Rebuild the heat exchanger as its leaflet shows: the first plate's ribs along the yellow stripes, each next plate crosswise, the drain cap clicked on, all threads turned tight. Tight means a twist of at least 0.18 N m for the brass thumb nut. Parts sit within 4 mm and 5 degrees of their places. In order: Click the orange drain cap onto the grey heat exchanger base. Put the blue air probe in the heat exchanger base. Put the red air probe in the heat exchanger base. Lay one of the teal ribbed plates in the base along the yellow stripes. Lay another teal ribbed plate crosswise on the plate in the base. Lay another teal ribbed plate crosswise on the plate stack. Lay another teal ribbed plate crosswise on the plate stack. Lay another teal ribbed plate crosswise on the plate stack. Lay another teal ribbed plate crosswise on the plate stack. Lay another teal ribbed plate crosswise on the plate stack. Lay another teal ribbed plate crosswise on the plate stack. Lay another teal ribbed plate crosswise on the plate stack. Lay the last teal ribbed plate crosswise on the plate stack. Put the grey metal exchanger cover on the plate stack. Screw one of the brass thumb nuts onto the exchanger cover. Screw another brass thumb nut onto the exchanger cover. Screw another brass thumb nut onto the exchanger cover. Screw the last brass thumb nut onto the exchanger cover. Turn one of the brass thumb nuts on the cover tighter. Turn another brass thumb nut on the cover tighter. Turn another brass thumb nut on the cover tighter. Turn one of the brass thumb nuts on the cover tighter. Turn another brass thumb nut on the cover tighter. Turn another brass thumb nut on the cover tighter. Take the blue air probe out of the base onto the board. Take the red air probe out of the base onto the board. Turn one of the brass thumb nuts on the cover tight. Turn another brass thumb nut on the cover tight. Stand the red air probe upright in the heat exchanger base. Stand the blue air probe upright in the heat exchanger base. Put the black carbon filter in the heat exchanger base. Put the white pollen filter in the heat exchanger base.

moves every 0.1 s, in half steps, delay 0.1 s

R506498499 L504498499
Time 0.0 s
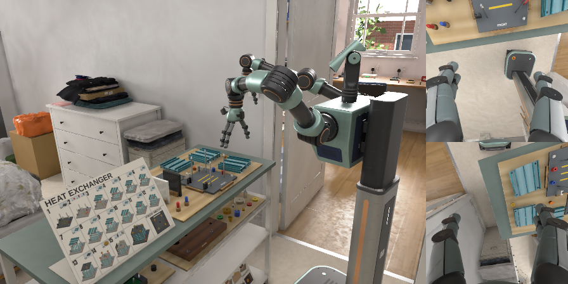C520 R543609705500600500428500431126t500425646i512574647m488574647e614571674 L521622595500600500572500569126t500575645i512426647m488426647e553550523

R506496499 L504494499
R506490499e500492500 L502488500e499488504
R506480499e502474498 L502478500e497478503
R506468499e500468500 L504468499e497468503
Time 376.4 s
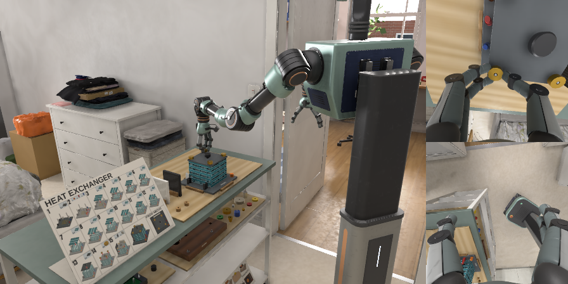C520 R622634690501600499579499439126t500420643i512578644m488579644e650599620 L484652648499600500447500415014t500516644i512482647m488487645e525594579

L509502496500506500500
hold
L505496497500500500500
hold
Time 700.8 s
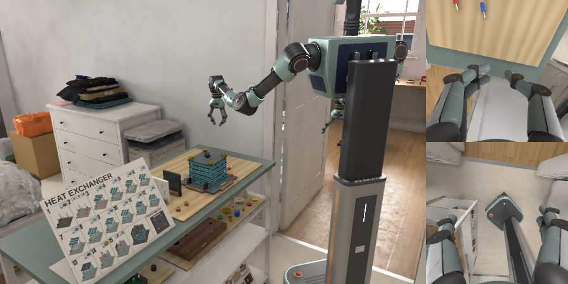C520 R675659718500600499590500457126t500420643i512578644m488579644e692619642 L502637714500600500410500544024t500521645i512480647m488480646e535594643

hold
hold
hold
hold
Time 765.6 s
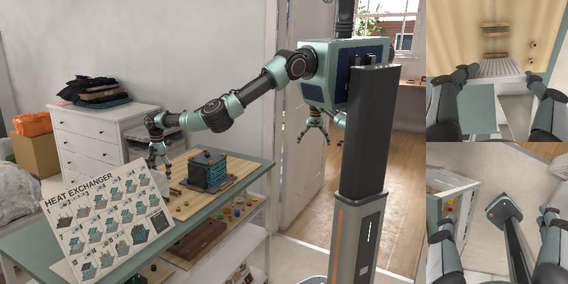C520 R631659683500600499598500478126t500420643i512578644m488579644e665619613 L437651584500600499577499436085t500556646i512462647m488444646e502579540

L521384533498454500500t500493500i500498500m500514500
L535400555497442497500t500495500i500496500m500513500
L543422575500436500500t500495501i500496501m500511501
L550446589502436502500t500496501i500496500m500510501
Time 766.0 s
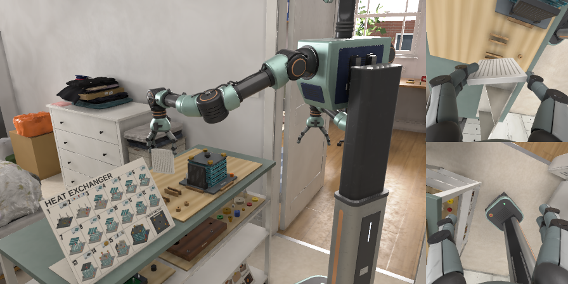C520 R631659683500600500598500478126t500420643i512578644m488579644e665619613 L442628593501600497595498467087t500557645i512460646m488445646e498570538

L553466592503436503500m500509501
L555478594507436504500t500494501i500499500m500511501
L553484592507436504500t500491501i500502500m500512501
L553486592508438502500t500489501i500503500m500513500
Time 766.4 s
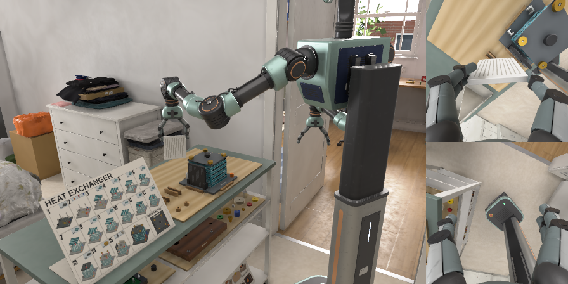C520 R631659683500600499598500478126t500420643i512578644m488579644e665619613 L453622614499600501599501515090t500558645i512458647m488446646e500578548

L556486598508436500500t500488501i500504500m500514500
L556492598508438500500
L553520594504438499500
L543554575499444496500t500490501i500500499m500514501
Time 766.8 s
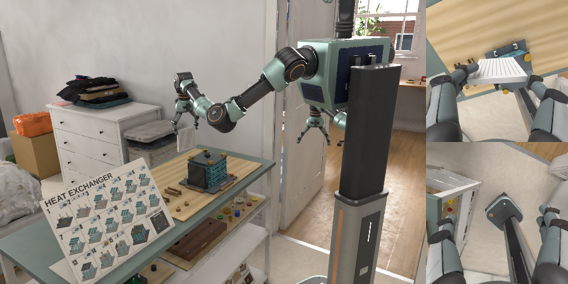C520 R631659683500600499598500478126t500420643i512578644m488579644e665619613 L465620635497600506581499558087t500557646i512461647m488445646e506589567

L527588543495464495500t500492501i500499500m500513501
L512610513495484497500t500493501i500498500m500512501
L501598496496494499500t500494500i500497500
L501572496496498499500m500511500
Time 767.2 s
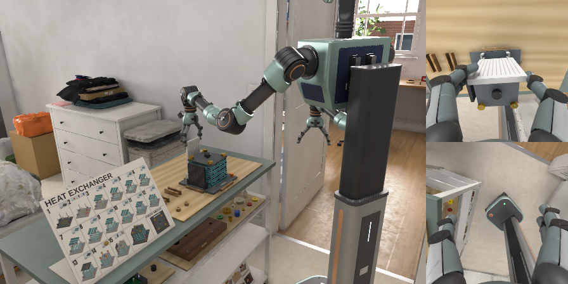C520 R631659683500600499598500478126t500420643i512578644m488579644e664619613 L469640644500600501565499576087t500557646i512460646m488445646e516597579

L502538498
hold
L502498498t500493501m500511501
hold
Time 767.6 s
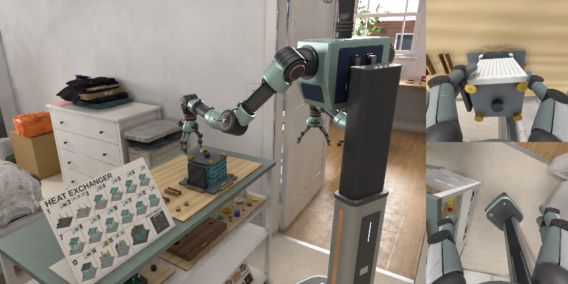C520 R631659683500600499598500478126t500420643i512578644m488579644e665619613 L469648643500600500565500576089t500557645i512459646m488445646e518598581

hold
L501500496502502500500t500492501i500501500m500513501
L499502494504504499500t500491501
L501504494i500502500m500514500
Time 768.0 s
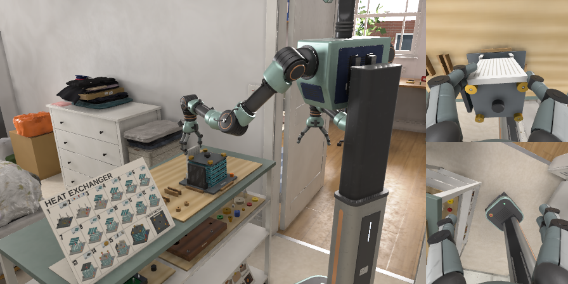C520 R631659683500600499598500478126t500420643i512578644m488579644e665619613 L469649643500600501566499575088t500557645i512459646m488445646e518599580

L503504497
L504504499m500513501
L502504498
L502506498t500492501i500499501m500512501
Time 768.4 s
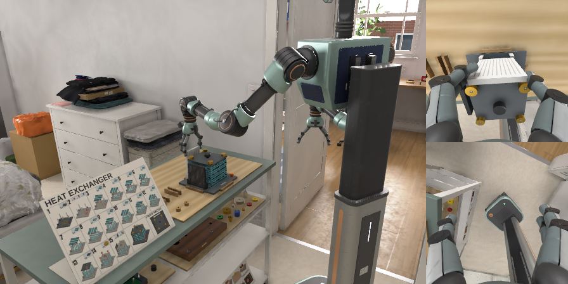C520 R631659683500600499598500478126t500420643i512578644m488579644e665619613 L469650643501600502566498575087t500557645i512460646m488445646e518599579

L502506498i500499500
L504508499
L502508500m500513501
hold
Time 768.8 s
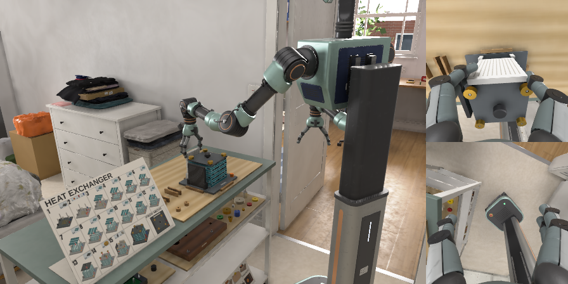C520 R631659683500600499598500478126t500420643i512578644m488579644e665619613 L469652643501600502566498575088t500557645i512459646m488445646e518599579

L502498498
hold
hold
L502504498
L504512499
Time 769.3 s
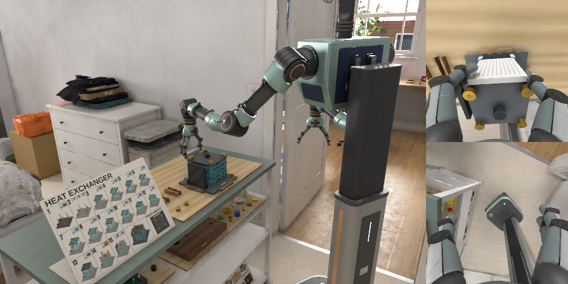C520 R631659683500600499598500478126t500420643i512578644m488579644e665619613 L469653643501600502566498575088t500557645i512459646m488445646e518599579

L504516499
L502514500
L502512500
L502508498
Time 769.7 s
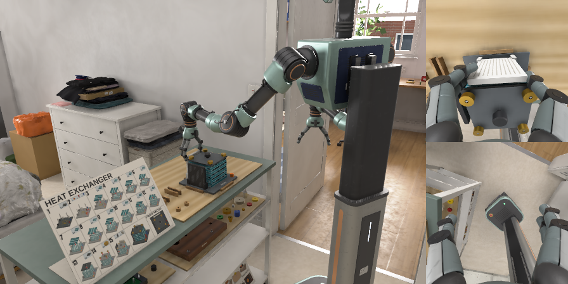C520 R631659683500600499598500478126t500420643i512578644m488579644e665619613 L469656643501600502566498575088t500557645i512459646m488445646e519600580

L502506498
L502502498
L502500498t500491501i500501500m500514500
L502498498
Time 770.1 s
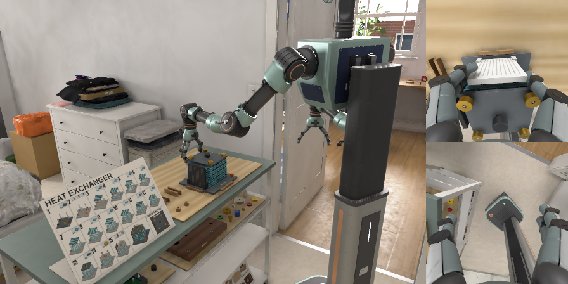C520 R631659683500600499598500478126t500420643i512578644m488579644e665619613 L469658643501600502566498575088t500557645i512459646m488445646e519600580

hold
Lm500512500
Lt500494501m500509501
Lt500498500m500503500
Lt500501500i500499500m500499500
Lt500502500i500497500m500498500
Lt500503500i500496500m500497500
Lt500504500i500495500m500496500
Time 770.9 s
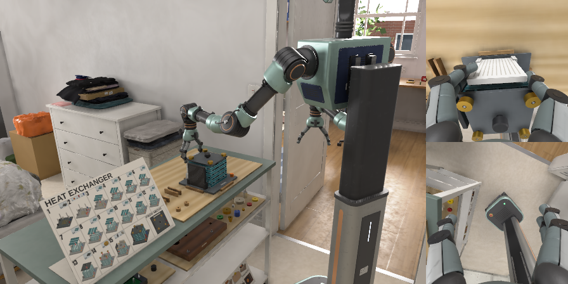C520 R631659683500600499598500478126t500420643i512578644m488579644e665619613 L469658643501600502566498575091t500559645i512458646m488443646e520600580

Lt500509500i500480500m500490500
Lt500507500i500480500
Lt500503500i500484500m500496500
Lm500501500
